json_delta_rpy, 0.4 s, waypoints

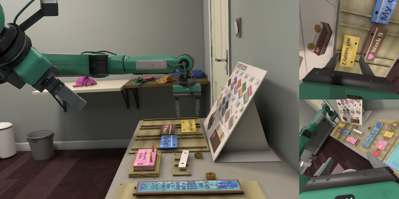R 557 -88 283, 14 78 -60, 78 -47 -42, 110. L 701 588 64, 0 1 -100, -98 -18 0, 66. Camera 870 -589 354, -26 95 -18, 96 26 -6

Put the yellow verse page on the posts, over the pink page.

{"right": {"position": {"x": 0.3, "y": -0.2, "z": -0.2}, "rotation": {"roll": 0.1, "pitch": 0.0, "yaw": 0.0}}, "left": {"position": {"x": 0.3, "y": -0.1, "z": -45.1}, "rotation": {"roll": 6.0, "pitch": 1.1, "yaw": -0.3}}}
